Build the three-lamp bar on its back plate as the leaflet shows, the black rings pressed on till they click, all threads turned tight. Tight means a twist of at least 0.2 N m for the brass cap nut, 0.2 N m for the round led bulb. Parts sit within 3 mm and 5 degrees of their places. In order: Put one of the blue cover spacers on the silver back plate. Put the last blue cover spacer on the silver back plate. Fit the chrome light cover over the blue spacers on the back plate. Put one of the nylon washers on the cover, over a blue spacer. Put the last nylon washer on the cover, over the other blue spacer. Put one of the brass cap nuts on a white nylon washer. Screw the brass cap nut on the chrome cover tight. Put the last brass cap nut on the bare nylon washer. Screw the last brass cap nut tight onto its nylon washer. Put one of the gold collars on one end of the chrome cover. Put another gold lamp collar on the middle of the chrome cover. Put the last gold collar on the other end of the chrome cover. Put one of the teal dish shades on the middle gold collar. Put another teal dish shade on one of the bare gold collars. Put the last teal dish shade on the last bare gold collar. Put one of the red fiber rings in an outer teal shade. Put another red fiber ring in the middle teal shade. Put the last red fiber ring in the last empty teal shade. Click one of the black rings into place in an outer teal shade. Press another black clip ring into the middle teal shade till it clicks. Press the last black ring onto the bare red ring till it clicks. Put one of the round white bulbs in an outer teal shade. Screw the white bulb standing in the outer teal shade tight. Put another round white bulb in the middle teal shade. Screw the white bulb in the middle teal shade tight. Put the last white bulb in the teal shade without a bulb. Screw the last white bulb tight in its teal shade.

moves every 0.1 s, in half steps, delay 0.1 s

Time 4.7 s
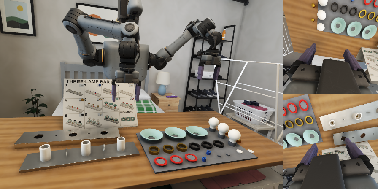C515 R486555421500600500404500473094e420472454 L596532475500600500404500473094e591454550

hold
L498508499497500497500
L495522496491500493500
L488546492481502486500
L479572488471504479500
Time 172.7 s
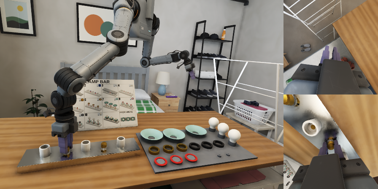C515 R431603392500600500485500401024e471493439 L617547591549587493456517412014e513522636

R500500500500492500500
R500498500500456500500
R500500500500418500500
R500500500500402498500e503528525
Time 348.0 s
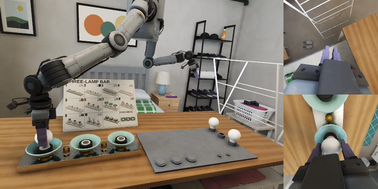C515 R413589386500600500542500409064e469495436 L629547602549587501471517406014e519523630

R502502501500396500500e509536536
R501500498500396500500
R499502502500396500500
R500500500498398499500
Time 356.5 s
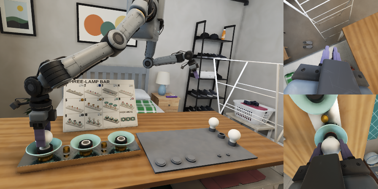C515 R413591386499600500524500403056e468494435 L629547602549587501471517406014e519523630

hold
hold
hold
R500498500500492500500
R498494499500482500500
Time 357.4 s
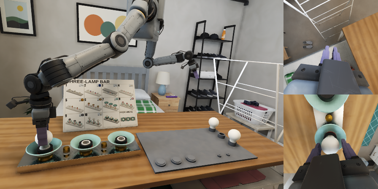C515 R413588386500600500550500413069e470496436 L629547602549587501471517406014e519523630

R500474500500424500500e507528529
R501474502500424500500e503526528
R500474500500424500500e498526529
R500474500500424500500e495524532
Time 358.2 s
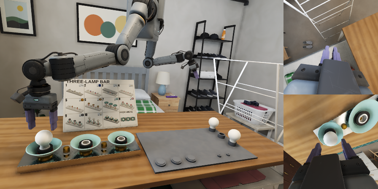C515 R413576386500600500600500509069e471507449 L629547602549587501471517406014e519523631

R500494500500484500500
hold
hold
hold
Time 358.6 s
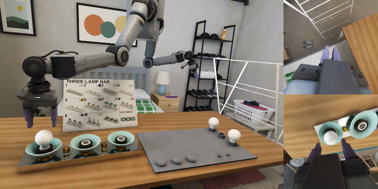C515 R413574386500600500597500525069e470508450 L629547602549587501471517406014e519523630

hold
B498505509
B494513525
B489522541
B486526549
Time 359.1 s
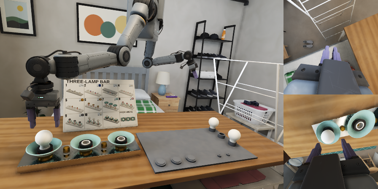C515 R418574385500600500596500528069e473508452 L627547608549587502474517405014e516523634

B487525547
B491518534
B497508515
hold
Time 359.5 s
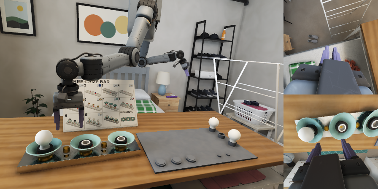C515 R437575388500600500592500539069e485508460 L617547635548587508486517402014e503523646

hold
hold
hold
hold
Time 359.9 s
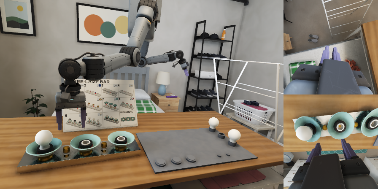C515 R439574387500600500592500540069e485508460 L616547637548587509488517402014e503523646

R514498502500496500500
R532496506499490502500
R561496511497482501500
R586494514497474501500
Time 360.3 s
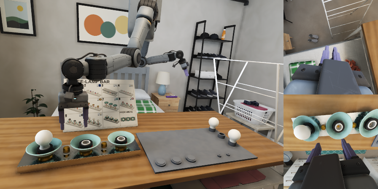C515 R443574388499600500590501544069e487510463 L616547637548587509488517402014e503523646

R608494520497466501500
R619492525496462500500
R621494529496460500500
R621494530496460503500
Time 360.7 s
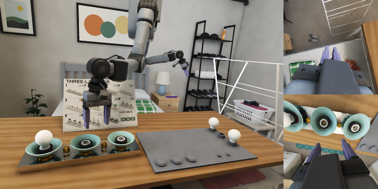C515 R461572391498600497579503561069e494518476 L616547637548587509488517402014e503523646

R622496533497460501500
R621496535497460501500
R620498537498460499500
R616500539498462499500
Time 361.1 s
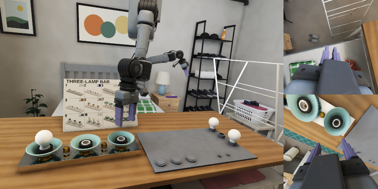C515 R488571398499600493557506582069e497523489 L616547637548587509488517402014e503523646

R617502542498462499500
R617502547498460499500
R615502548498460499500
R613504551498460499500
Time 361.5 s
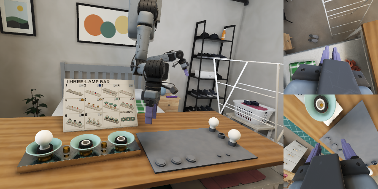C515 R515571407501600491530508595069e499524498 L616547637548587509488517402014e503523646

R612506553500460500500
R611508555500460500500
R610508557501460498500
R611508561503460499500
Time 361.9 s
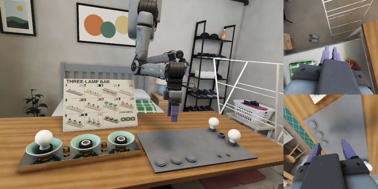C515 R540572419503600491500509600069e499525501 L616547637548587509488517402014e503523646

R610510563502460501500
R607510564502460501500
R605512567504460502500
R604510571504462502500
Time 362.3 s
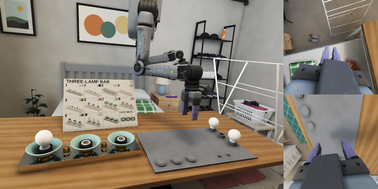C515 R567574434505600493466508594069e504525501 L616547637548587509488517402014e503523646

R601510572504462502500
R598510573504460502500
R599510576503460504500
R597510579503462504500
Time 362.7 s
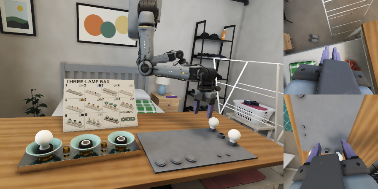C515 R589577450504600497439504579069e513524499 L616547637548587509488517402014e503523646

R593510579503462504500
R589512578501464503500
R575514566502470501500
R555518552502476501500
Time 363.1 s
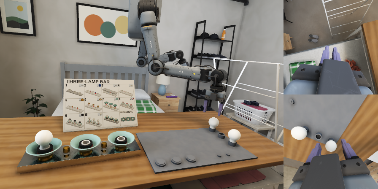C515 R610579468501600499419501559069e527521500 L616547637548587509488517402014e503523646

R528524529
R509526509500496500500
R500518500
hold
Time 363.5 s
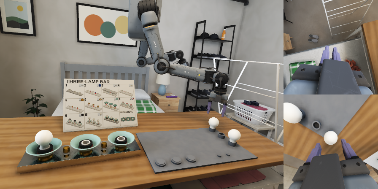C515 R618584475500600500413500549069e534519502 L616547637548587509488517402014e503523646

hold
hold
hold
hold
R500508500
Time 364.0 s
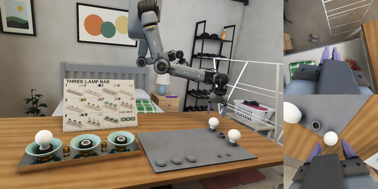C515 R618585475500600500413500549069e534519502 L616547637548587509488517402014e503523646

R498520499
R500534500e503500504
R500546500e505498503
R500546500
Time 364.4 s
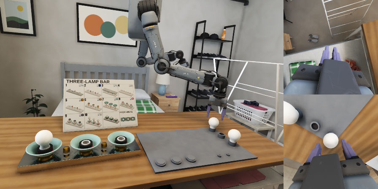C515 R618591475500600500413500549069e534519503 L616547637548587509488517402014e503523646

R500538500
R500528500
R500520500
R500510500
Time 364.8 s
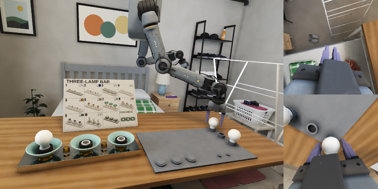C515 R618598475500600500413500549069e536518504 L616547637548587509488517402014e503523646

hold
hold
hold
R500500500502500501484
hold
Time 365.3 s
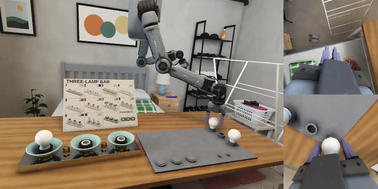C515 R618599475500600500413500549069e537518504 L616547637548587509488517402014e503523646

hold
hold
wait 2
R500498500
R500488500
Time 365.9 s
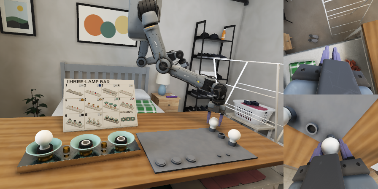C515 R618599475500600500413500549055e537518504 L616547637548587509488517402014e503523646

R500472500
R500454500
R497446496
R483456481500492500500
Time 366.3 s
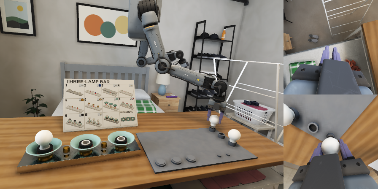C515 R618593475500600500413500549055e535519504 L616547637548587509488517402014e503523646

R462472462500480500500
R437484441500470500500
R420490427500462500500
R410492420500456500500
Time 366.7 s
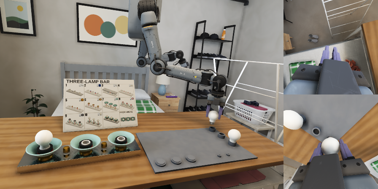C515 R612586469500600500408500540055e527522501 L616547637548587509488517402014e503523646

R407494421500456500500
R403494423500456500500
R402496427499454502500
R399496428497454501500
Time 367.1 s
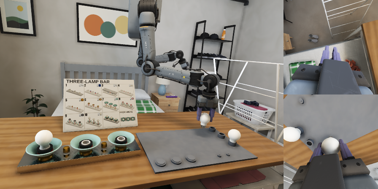C515 R589584450501600500400501504055e515524501 L616547637548587509488517402014e503523646

R398494430498454499500
R397494433500454500500
R395494437499454502500
R392494438499454502500
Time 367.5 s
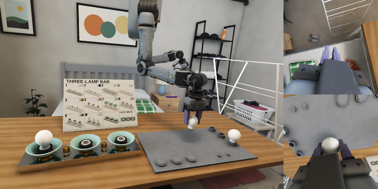C515 R567583434501600500405501469055e509525504 L616547637548587509488517402014e503523646

R390494442499454502500
R391494446499454502500
R390494448499454502500
R388494451499454502500
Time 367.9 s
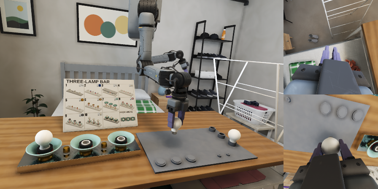C515 R542582421501600499422500438055e508525504 L616547637548587509488517402014e503523646

R386492455499454502500
R383494458500454500500
R382494460500454500500
R382494464499454502500
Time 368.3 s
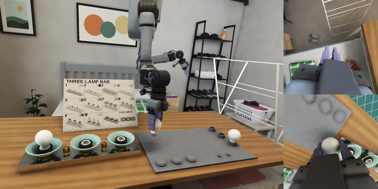C515 R517581411501600499448500414055e508524499 L616547637548587509488517402014e503523646

R380494468501454503500e475490446
R380494472501454503500e466488442
R380494474499454502500
R378496478500454500500
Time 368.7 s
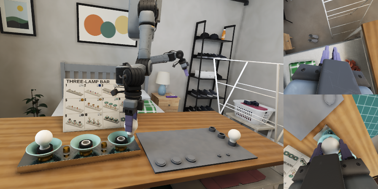C515 R491579404500600500482500402055e503522487 L616547637548587509488517402014e503523646

R379496480500456500500
R380496483500458500500
R384498487500458500500
R405504490499466502500
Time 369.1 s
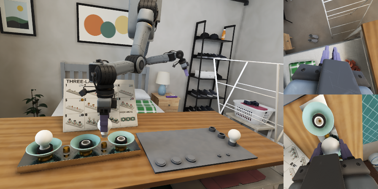C515 R464579400501600500516500401055e488518477 L616547637548587509487517402014e503523646

R432510494499476502500
R464520501500488500500
R487522498500496500500
R500516500
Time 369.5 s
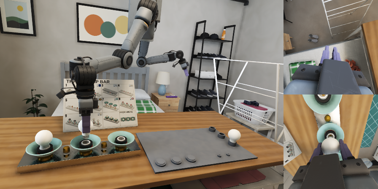C515 R448581398500600500535500406055e474512474 L616547637548587509488517402014e503523646

R500506500
hold
hold
hold
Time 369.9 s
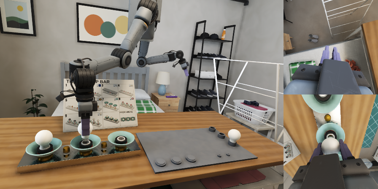C515 R448583398500600500535500406055e472511474 L616547637548587509488517402014e503523646

R500502500
R500506500
R498510499
R498510499
R500510500
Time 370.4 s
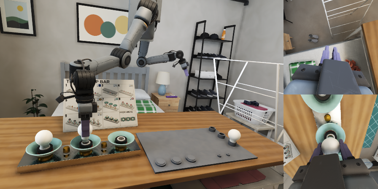C515 R448585398500600500535500406055e472511475 L616547637548587509488517402014e503523646

R500512500
R499512502
R499508502500500500497
hold
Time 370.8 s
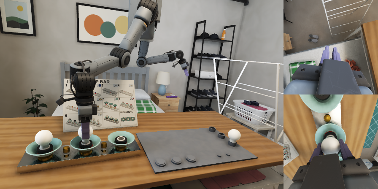C515 R448587398500600500535500406056e471511475 L616547637548587509488517402014e503523646

hold
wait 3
R497504501500544500500
R497504501500588500500
R500504500500604500500
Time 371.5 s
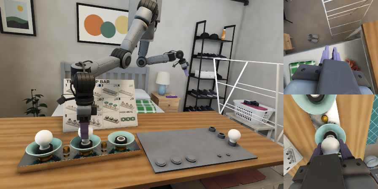C515 R448587398501600500514500401055e472512475 L616547637548587509488517402014e503523646

R500504500500606500500
R500504500500606500500
R500504500500604500500
R500504500500604500500
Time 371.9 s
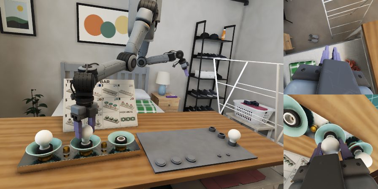C515 R448587398500600500448500415055e480516478 L616547637548587509488517402014e503523646

R501504498500606500500
R501504498500606500500
R499504497500604500500
R499504497500604500500
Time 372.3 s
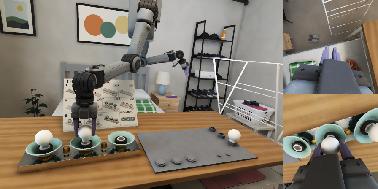C515 R448587399500600500403500477055e486518479 L616547637548587509488517402014e503523646

R499504497498606499500
R500504496497606501500
R499504497500604500500
R497502496500604500500
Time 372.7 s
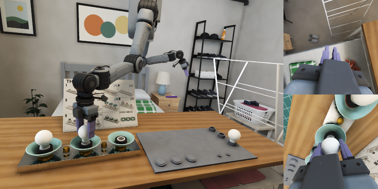C515 R448588399499600500415499553055e489518478 L616547637548587509488517402014e503523646

R497502496498606499500
R497502496497606501500
R497502496497604501500
R497502496498604499500
